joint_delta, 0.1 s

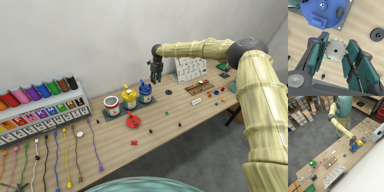R joints 105 20 57 68 -65 -71 7, 926 -96 240, -1 0 -100, 55 -83 -1, 37. Torso joints 764. Base. Camera 133 -1 817, 73 0 -68, -1 -100 0

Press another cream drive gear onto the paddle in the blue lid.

R475445510441503498509463 B500500500
